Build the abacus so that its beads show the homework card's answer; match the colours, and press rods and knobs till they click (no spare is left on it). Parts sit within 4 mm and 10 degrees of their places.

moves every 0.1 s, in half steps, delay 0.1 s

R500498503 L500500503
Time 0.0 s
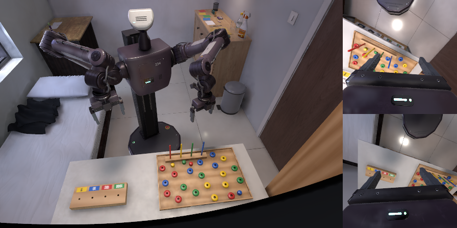C546 R427657393500600500587500550110e370589443 L538679416500600500587500550110e562604486

L506508519499500502500e511498515
L514524545496500505500e527494544
L522538568495500506500e540498568
L526548583496500509500e551516579
L526552588495500511500e558536584
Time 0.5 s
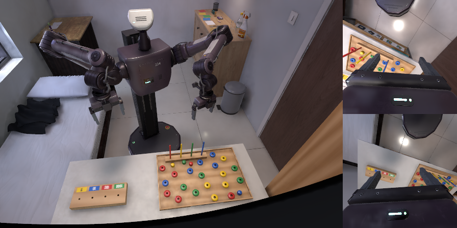C546 R427656393500600500587500550110e371589443 L542687429495600497586505550110e570605500

L527554589496500509500e556546587
L528556587496500509500e548550591
L527554586496500509500e542562595
L526552588494500508500
L527552589494500508500
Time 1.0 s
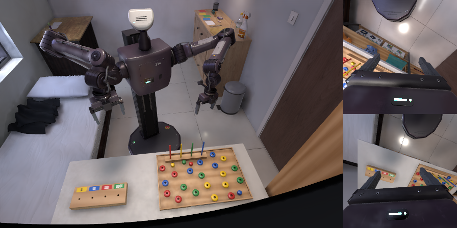C546 R427656393500600500587500550110e370589443 L549701450487599492586515549110e581617521

L527552589496500509500
L527552586496500509500
L525554585496500509500
L524554586496500509500
L524552586496500509500e453574599
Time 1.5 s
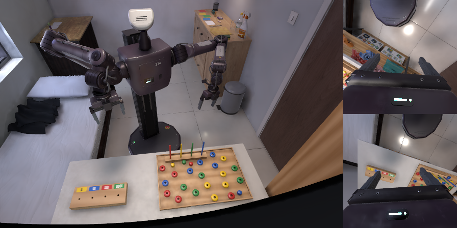C546 R428656393500600500587500550110e371589443 L557718476477597487584526548110e579645558

L524552586496500509500e444550591
L522554590498500506500e441520581
L517556589498500503500e440498573
L511556587e447472560
L503558588e453464548
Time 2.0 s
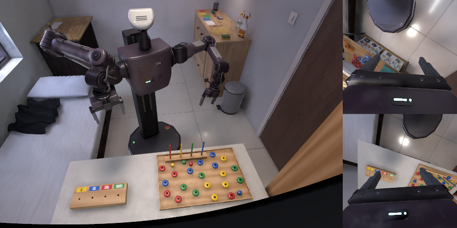C546 R428656393500600500587500550110e371588443 L562732498472594483582533547110e565651577

L493560589504500495500e454474540
L485560585506498492500
L475560586505498489500
L467560583507500487500
L461560581509500484500e458486524
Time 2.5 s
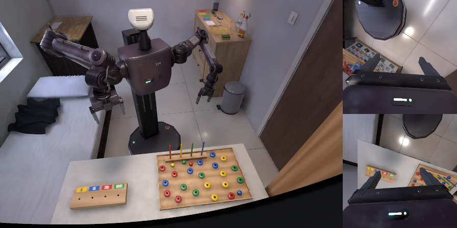C546 R428656393500600500587500550110e371589443 L558749522478597487584526549110e551643589

L457560577511500481500e455486524
L453558575510500480500e459488520
L452556574510500480500e449498522
L461544561509500484500e450508521
L476524537505500489500
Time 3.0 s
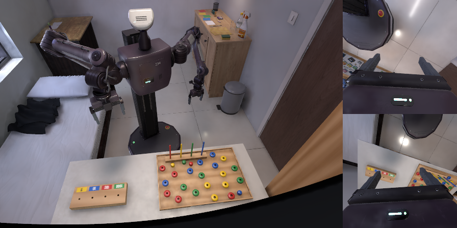C546 R428656393500600500587500550110e371589442 L545766544496600497586505550110e536641596

L494512525506500492500e525480489
L500510524505500494500e605450447
L489512512e626454428
L483508500499500502500e571484453
L491502499
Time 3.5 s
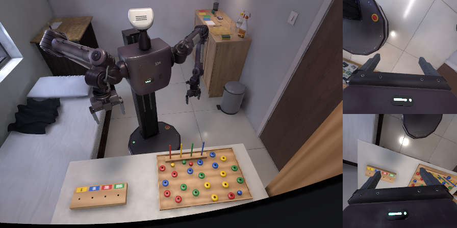C546 R428656393500600500587500550110e371588442 L543769548500600500587500550110e552634587

hold
hold
hold
hold
hold
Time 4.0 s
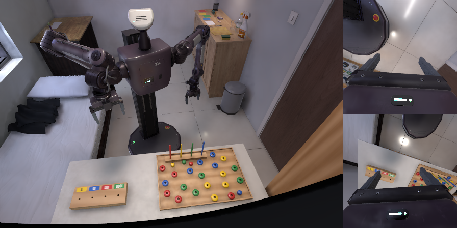C546 R428656393500600500587500550110e371589442 L543769548500600500587500550110e555634585

R496498502498498499500
R492498501498496496500
R490498500499496494500
R488500499500494493500
R488500496500490490500
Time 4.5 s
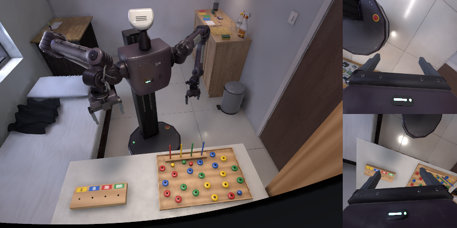C546 R426656393503600500585498553110e369590443 L543769548500600500587500550110e555634585

R487500498498488489500e475516514
R486500499497486488500e473518517
R486500499496482485500e468526514
R487502498496480482500e465534511
R490504497494478481500
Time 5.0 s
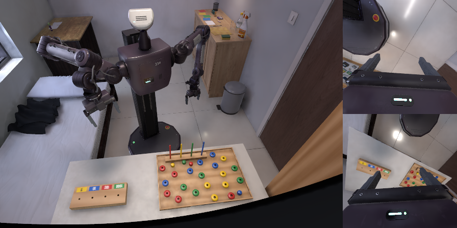C546 R423657392518598499574487566110e359598447 L543769548500600500587500550110e555634585

R494506498494474481500
R500508500492472480500
R506510499489468477500
R512510501488464476500
R519510504486462475500
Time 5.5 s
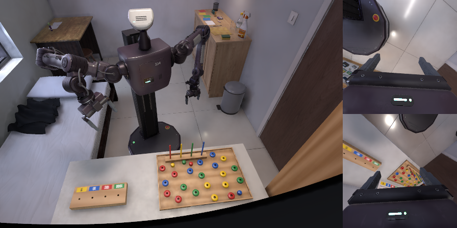C546 R424659391539592499548481585110e349613447 L543769548500600500587500550110e555634585

R528510506483458475500
R538508505480454476500e485556484
R546506508479452475500e490564473
R555504510476450475500e496566465
R561500515473446476500e501560461
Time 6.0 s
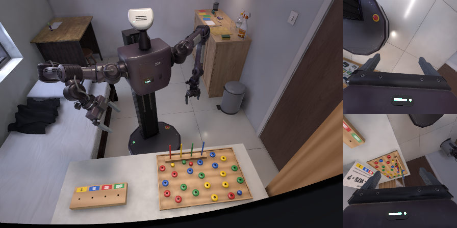C546 R435661393559581505502493600110e345630442 L543769548500600500587500550110e555634585

R568496519469444475500e510554458
R571490524466442475500e516546455
R575486529464440479500e523536448
R577486536461440479500e530528445
R578484542458438480500e534522446
